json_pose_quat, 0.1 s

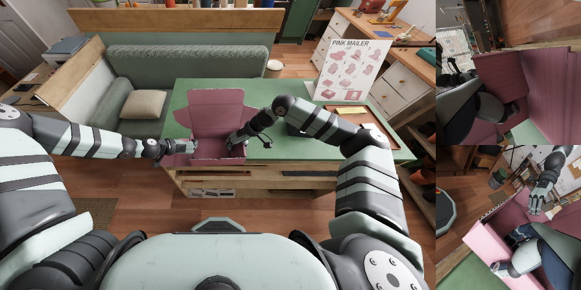R 460 -87 886, 0 -7 -100, -4 100 -7, 46, tips 12 8 104, 18 67 105, 4 67 105, -10 63 102. L 480 121 885, 74 -11 -66, 21 97 7, 0, tips 13 -32 104, 17 -42 104, 4 -40 105, -10 -42 100. Base. Head 0 57. Camera 123 -1 1442, 54 0 -84, 0 -100 0
{"right": {"position": [0.460, -0.087, 0.886], "rotation": [0.002, -0.020, 0.999, -0.037], "gripper": 0.046, "thumb": [0.012, 0.008, 0.104], "index": [0.018, 0.067, 0.105], "middle": [0.004, 0.067, 0.105], "ring": [-0.010, 0.063, 0.102]}, "left": {"position": [0.480, 0.121, 0.885], "rotation": [0.410, 0.112, 0.905, -0.012], "gripper": 0.000, "thumb": [0.013, -0.032, 0.104], "index": [0.017, -0.042, 0.104], "middle": [0.004, -0.040, 0.105], "ring": [-0.010, -0.042, 0.100]}, "base": [0.000, 0.000, 0.000], "head": [-0.002, 0.999]}

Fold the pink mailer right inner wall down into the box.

{"right": {"position": [0.461, -0.088, 0.885], "rotation": [0.001, -0.020, 0.999, -0.029], "gripper": 0.026, "thumb": [0.013, 0.029, 0.101], "index": [0.018, 0.059, 0.104], "middle": [0.004, 0.063, 0.104], "ring": [-0.010, 0.061, 0.102]}, "left": {"position": [0.481, 0.121, 0.882], "rotation": [0.409, 0.113, 0.905, -0.012], "thumb": [0.013, -0.057, 0.091], "index": [0.016, -0.027, 0.095], "middle": [0.004, -0.029, 0.098], "ring": [-0.010, -0.043, 0.100]}}
